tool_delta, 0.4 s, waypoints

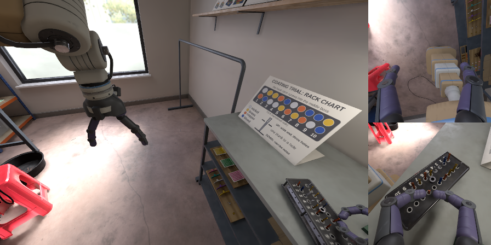R 440 454 147, -50 69 52, 72 0 69, 12, tips 0 -15 130, 0 14 130. L -191 277 283, 0 100 0, 100 0 3, 126, tips 0 75 146, 0 -74 147. Base. Head -2 36. Camera 1335, 0 59 81, 100 0 0

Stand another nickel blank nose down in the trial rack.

R504502492500499499501t500500500i500501500 L500500500500500500500 B500500500
